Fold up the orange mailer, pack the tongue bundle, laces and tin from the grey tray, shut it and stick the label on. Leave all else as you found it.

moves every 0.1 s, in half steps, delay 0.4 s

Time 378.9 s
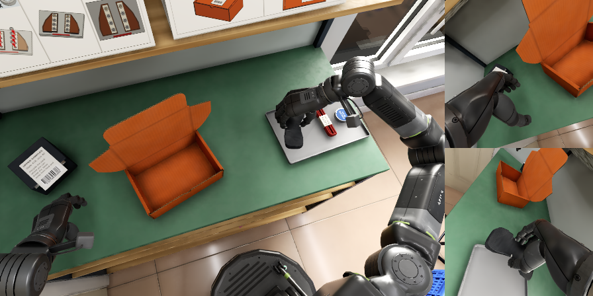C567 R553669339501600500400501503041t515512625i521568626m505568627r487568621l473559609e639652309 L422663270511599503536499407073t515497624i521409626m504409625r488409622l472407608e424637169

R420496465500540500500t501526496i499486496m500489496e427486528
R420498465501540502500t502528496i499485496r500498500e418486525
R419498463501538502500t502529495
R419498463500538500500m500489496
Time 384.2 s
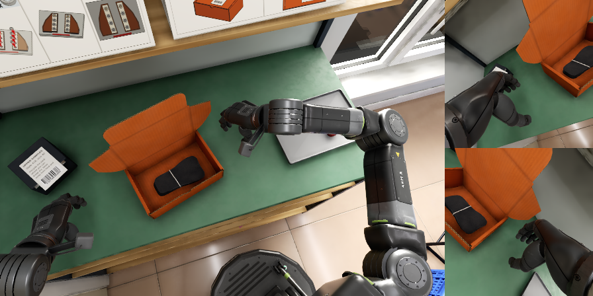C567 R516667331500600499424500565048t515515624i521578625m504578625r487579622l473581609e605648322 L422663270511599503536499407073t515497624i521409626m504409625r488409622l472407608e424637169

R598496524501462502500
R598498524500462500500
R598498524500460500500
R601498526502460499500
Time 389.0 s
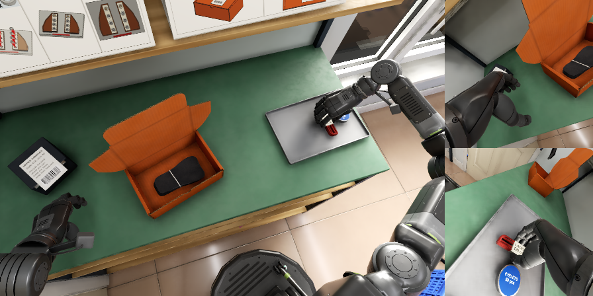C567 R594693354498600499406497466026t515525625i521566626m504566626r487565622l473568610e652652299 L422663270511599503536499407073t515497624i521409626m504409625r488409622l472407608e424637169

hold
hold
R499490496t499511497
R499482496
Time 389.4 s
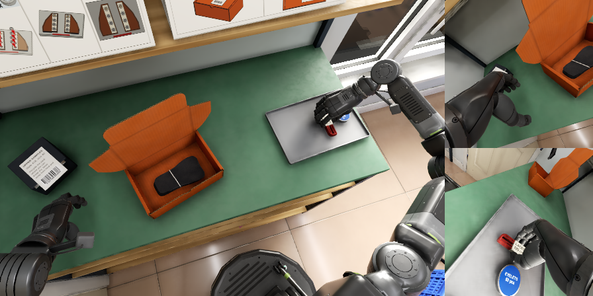C567 R594693354498600499406497466023t516528624i521566625m504565625r487564622l473564609e652652299 L422663270511599503536499407073t515497624i521409626m504409625r488409622l472407608e424637169

R499474498
R499464498
R494444496
R485428493500502500500
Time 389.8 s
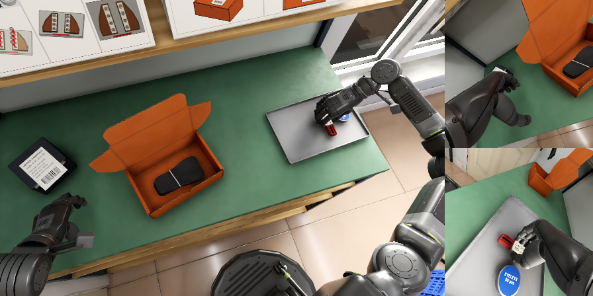C567 R594693354498600499406497466022t516528624i521565625m504565625r487563622l473562609e652652299 L422663270511599503536499407073t515497624i521409626m504409625r488409622l472407608e424637169

R460432484500508500500
R437446478500514500500
R421460475500524500500
R417468475500534500500
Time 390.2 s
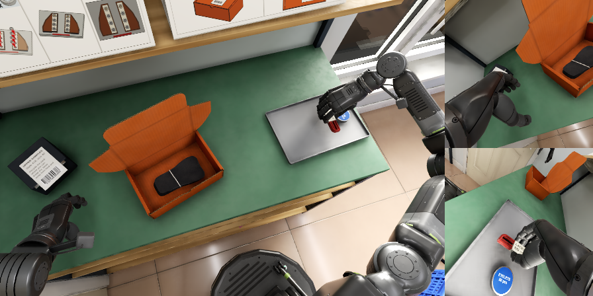C567 R593684354498600499406497466022t515528624i521565625m504565625r487563622l473562609e651652300 L422663270511599503536499407073t515497624i521409626m504409625r488409622l472407608e424637169

R418472472500538500500
R418472472501540502500e494490506
R416472473501540502500e487494511
R418474472501540502500
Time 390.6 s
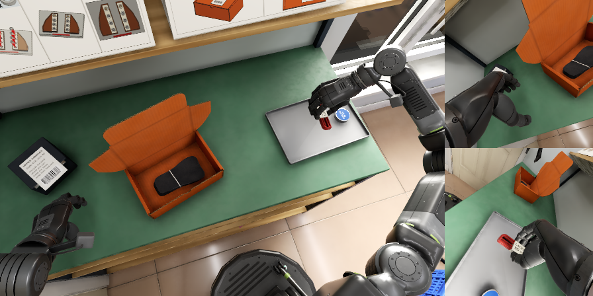C567 R580674350498600499402498479022t515528624i521565625m504565625r487563622l473562609e648651302 L422663270511599503536499407073t515497624i521409626m504409625r488409622l472407608e424637169

R417480470500540500500
R417484470500540500500
R416488468501540502500
R418492466501540502500
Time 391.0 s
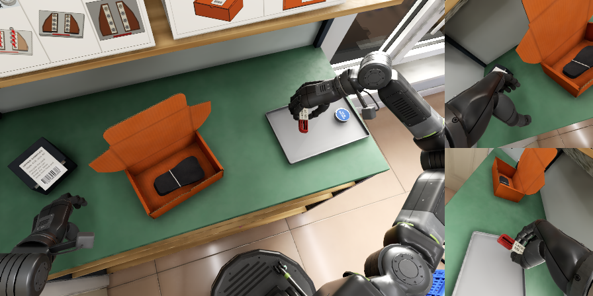C567 R563669345498600500400498507022t515528624i521565625m504565625r487563622l473562609e646650304 L422663270511599503536499407073t515497624i521409626m504409625r488409622l472407608e424637169

R419496463500538500500
R419498463500538500500e430492536
R418498466501540502500
R417496464501540502500t498511497i500493498r501498499
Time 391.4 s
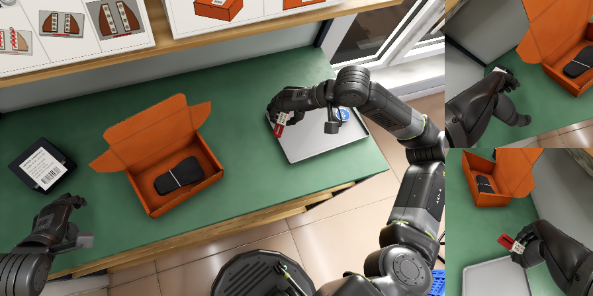C567 R546666340498600501406497534022t515528624i521565625m504565625r487563622l473562609e638651310 L422663270511599503536499407073t515497624i521409626m504409625r488409622l472407608e424637169

R417496464500540500500
R417498464500540500500
R419498463500540500500
R419498463499538503500
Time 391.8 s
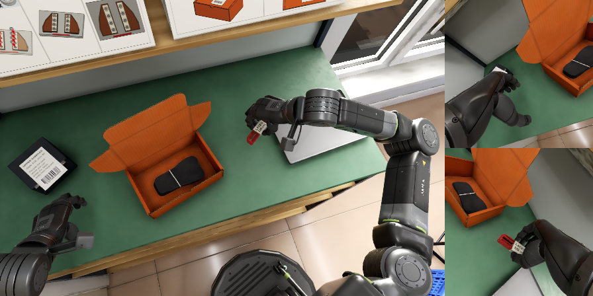C567 R528666333498600502419497559022t515528624i521565625m504565625r487563622l473562609e624650317 L422663270511599503536499407073t515497624i521409626m504409625r488409622l472407608e424637169

R420498465501528502500e394480500
R420498465500516500500e404480494
R420498467
R420500465
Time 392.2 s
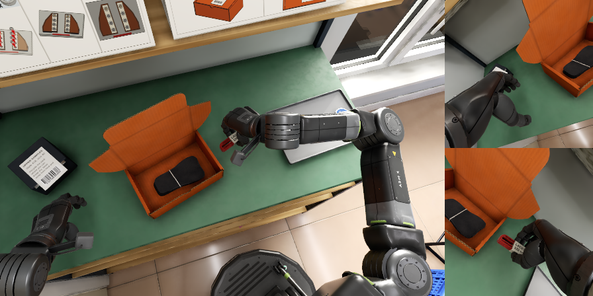C567 R511666326499600502439498579021t515528624i521565625m504565625r488564621l473562609e602647322 L422663270511599503536499407073t515497624i521409626m504409625r488409622l472407608e424637169

R420504465
R424510466
R437532474
R457558481
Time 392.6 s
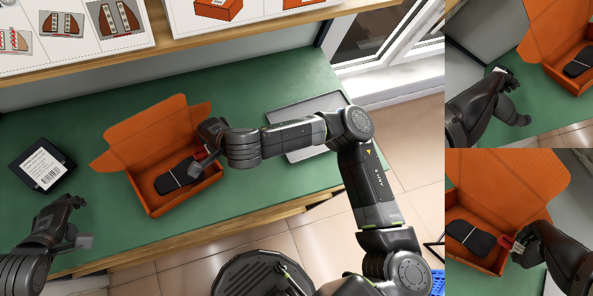C567 R494666319499600502447498585021t515528624i521565625m504565625r488564621l473562609e581643322 L421663270511599503536499407073t515497624i521409626m504409625r488409622l472407608e424637169

R480576490e486536497
R495580498e503538501
R502562499
R504542499t500511497r500499500
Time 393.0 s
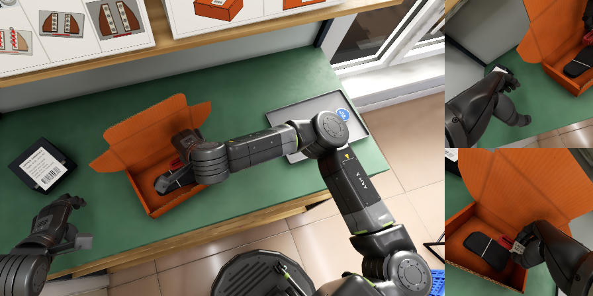C567 R479671313499600502447498585021t515528624i521565625m504565625r488564621l473562609e565644317 L421663269511599503536499407073t515497624i521409626m504409625r488409622l472407608e424637169

R504526499
R502516499
R503506501
hold
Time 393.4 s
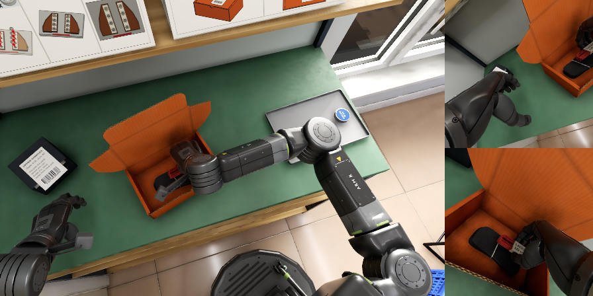C567 R477686312499600502447497585021t515528624i521565625m504565625r488564621l473562609e564651317 L422663270511599503536499407073t515497624i521409626m504409625r488409622l472407608e424637169

hold
hold
hold
hold
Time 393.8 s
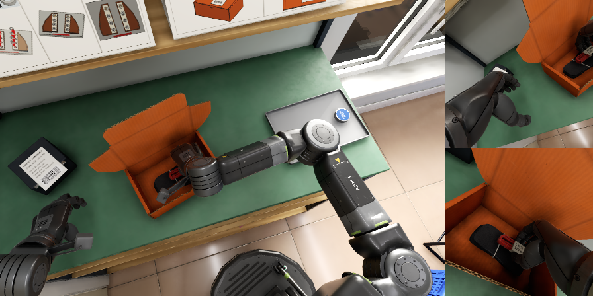C567 R477689312499600502447497585022t515528624i521565625m504565625r487564622l473562609e564654317 L421663270511599503536499407073t515497624i521409626m504409625r488409622l472407608e424637169

R504498501
hold
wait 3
R502502499t501511497r500497499
R502506499
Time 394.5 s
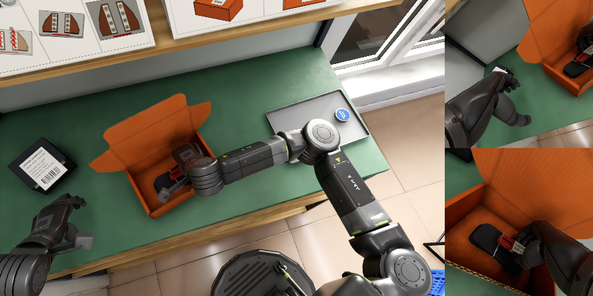C567 R477689312499600502447498585022t515528624i521565625m504565625r487564622l473562609e565654317 L421663270511599503536499407073t515497624i521409626m504409625r488409622l472407608e424637169

R504508499
R504506499
R504504501
R503502501
hold
R502498499
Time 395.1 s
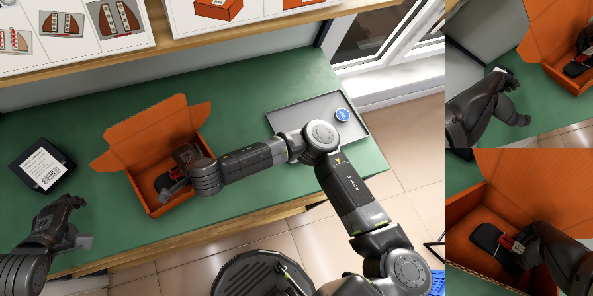C567 R477691312499600502447498585021t515528624i521565625m504564625r487563621l473562609e565655317 L421663270511599503536499407073t515497624i521409626m504409625r488409622l472407608e424637169

hold
hold
hold
hold
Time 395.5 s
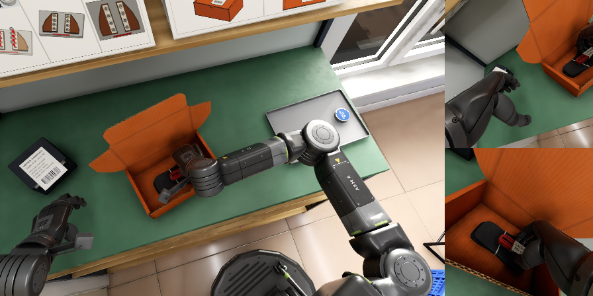C567 R477691312499600502447497585022t516528624i521565625m504564625r487563621l473562609e565655317 L421663270511599503536499407073t515497624i521409626m504409625r488409622l472407608e424637169

hold
hold
hold
hold
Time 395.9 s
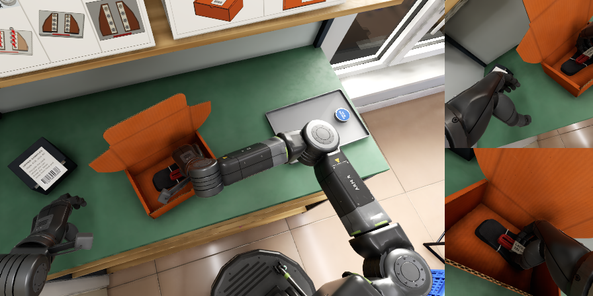C567 R477691312499600502447498585022t516528624i521565625m504564625r487563621l473562609e565655317 L421663270511599503536499407073t515497624i521409626m504409625r488409622l472407608e424637169

hold
hold
hold
Rt499507498i500496499m500499499r500499500
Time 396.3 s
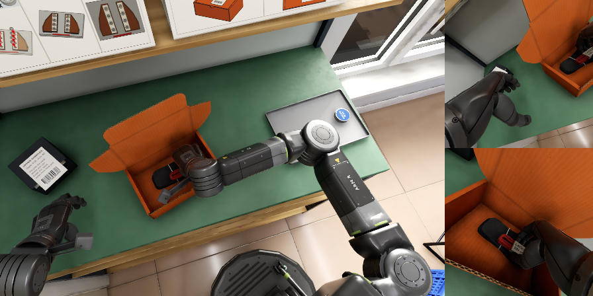C567 R477691312499600502447498585022t516528624i521565625m504564625r487563621l473562609e565655317 L421663270511599503536499407073t515497624i521409626m504409625r488409622l472407608e424637169

Rt500502500i500499500m500499500r500499500
Rt500499500i500501500m500501500r500501500l500501500
Rt500499500i500502500m500502500r500502500l500502500
Rt500499500i500502500m500503500r500503500l500503500
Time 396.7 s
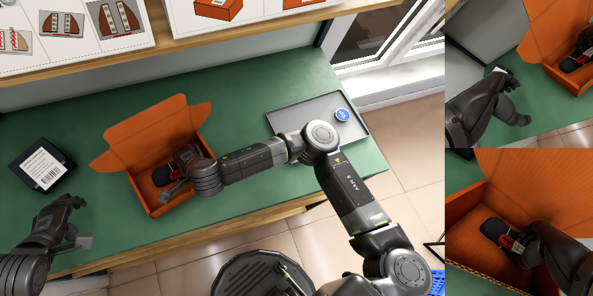C567 R477691312499600502447498585022t516528624i521565625m504564625r487563621l473562609e565655317 L421663270511599503536499407073t515497624i521409626m504409625r488409622l472407608e424637169

Rt500499500i500503500m500503500r500503500l500503500
Rt500495500i500506500m500507500r500508500l500508500
Rt500494500r500508500l500510500
Rt500496500i500504500l500509500
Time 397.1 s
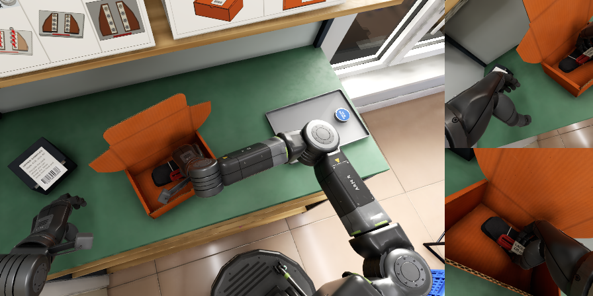C567 R477691312499600502447498585025t516525624i521566625m504565625r487564621l473563609e565655317 L421663270511599503536499407073t515497624i521409626m504409625r488409622l472407608e424637169

Rt500499500
R502488499
R502462499
R502432499t500497500i500504500m500504500r500504500l500504500
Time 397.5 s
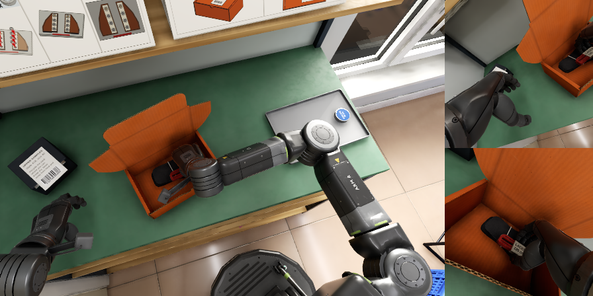C567 R477691312499600502447498585035t515521624i521571625m504572625r487571621l473571610e565655317 L421663270511599503536499407073t515497624i521409626m504409625r488409622l472407608e424637169

R504408499t500491500i500510500m500509500r500509500l500508500
R512402504t500487500i500513500m500513500r500513500l500510500
R536412517e522454507
R562432531e550466516
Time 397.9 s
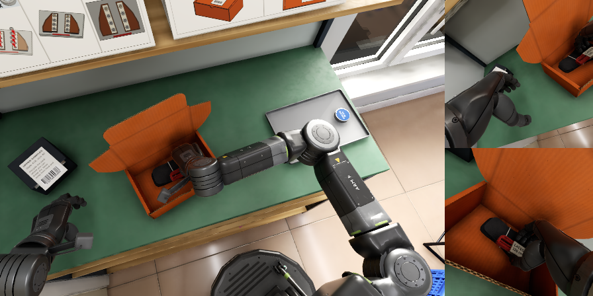C567 R477689312499600502447498585038t515520624i521573625m504573625r487574621l473576610e565654317 L421663270511599503536499407073t515497624i521409626m504409625r488409622l472407608e424637169

R583462542l500502500e574488522
R593488545l500503500e589508523
R598500548e598514520
R598502548e600512513
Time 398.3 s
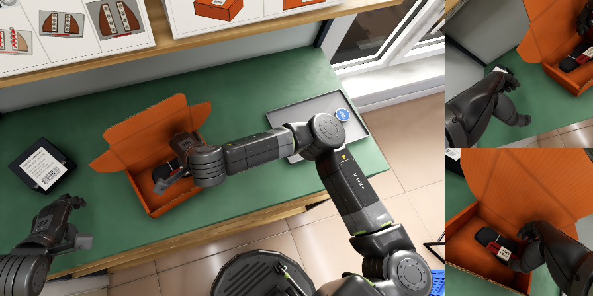C567 R480670313499600502447497585061t515509624i521585625m504585625r487586622l473586610e565645317 L421664269511599504536499407073t515497624i521409626m504409625r488409622l472407608e424637169

R597502546e602512506
R599500545
R602500542
R603500538
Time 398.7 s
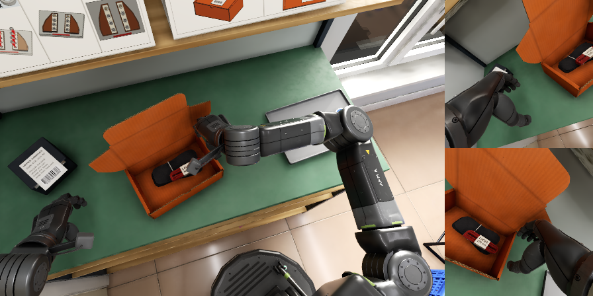C567 R498666323499600502447497585064t515507624i521586625m504586625r487587621l473589609e583644322 L422663270511599503536499407073t515497624i521409626m504409625r488409622l472407608e424637169

R603498533
R603496531
R603496533
R603498533
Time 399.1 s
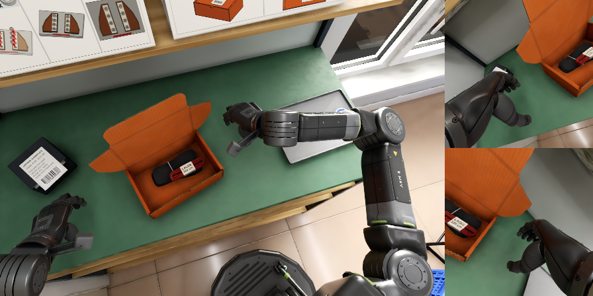C567 R518666332499600502447497585065t515507624i521586625m504587625r487587621l473588610e605647322 L422663270511599503536499407073t515497624i521409626m504409625r488409622l472407608e424637169

R603498531
R603496531
R603496531
R604496531
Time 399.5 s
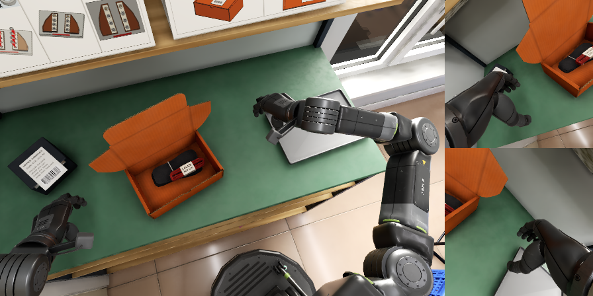C567 R539666339499600502447497585065t515507624i521586625m504587625r487587621l473588610e626649316 L422663270511599503536499407073t515497624i521409626m504409625r488409622l472407608e424637169

R604498531
R603498531
R603496531
R603496531
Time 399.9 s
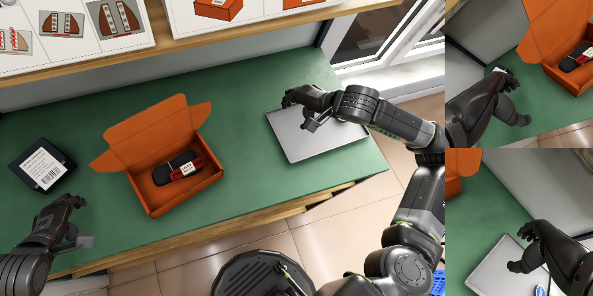C567 R560666346499600502447497585065t515507624i521586625m504587625r487587621l473588610e645649305 L422663270511599503536499407073t515497624i521409626m504409625r488409622l472407608e424637169

R603496531e538498452
R603498531
R603496531
R590498527
